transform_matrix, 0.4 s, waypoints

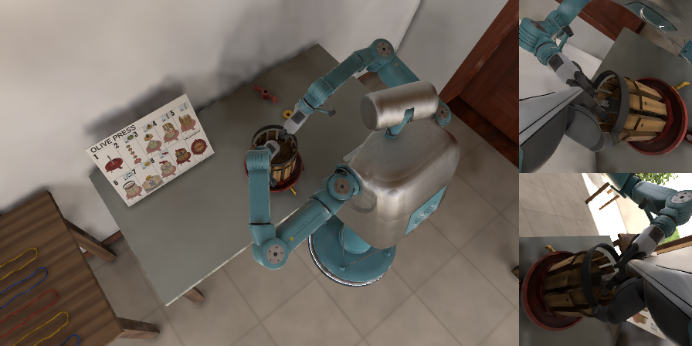R 426 200 967, 34 8 -94, -25 97 -1, 15, tips 15 25 125, 15 67 125, 6 44 74. L 392 333 968, 34 10 -94, -26 97 1, 15, tips 15 -26 124, 15 -68 125, 7 -43 75. Base. Camera -80 728 2107, 34 -27 -90, -61 -80 1
right matrix: -0.908 -0.247 0.339 0.426 -0.234 0.969 0.078 0.200 -0.348 -0.009 -0.938 0.967; gripper: 0.015; thumb: 0.015 0.025 0.125; index: 0.015 0.067 0.125; middle: 0.006 0.044 0.074
left matrix: -0.906 -0.258 0.336 0.392 -0.240 0.966 0.097 0.333 -0.349 0.007 -0.937 0.968; gripper: 0.015; thumb: 0.015 -0.026 0.124; index: 0.015 -0.068 0.125; middle: 0.007 -0.043 0.075
base: 0.000 0.000 0.000

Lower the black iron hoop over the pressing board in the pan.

right matrix: -0.904 -0.255 0.344 0.423 -0.244 0.967 0.075 0.202 -0.352 -0.016 -0.936 0.965; gripper: 0.001; thumb: 0.016 0.047 0.118; middle: 0.006 0.044 0.075
left matrix: -0.906 -0.250 0.341 0.390 -0.238 0.968 0.077 0.327 -0.349 -0.012 -0.937 0.964; gripper: 0.000; thumb: 0.016 -0.047 0.118; index: 0.015 -0.067 0.125
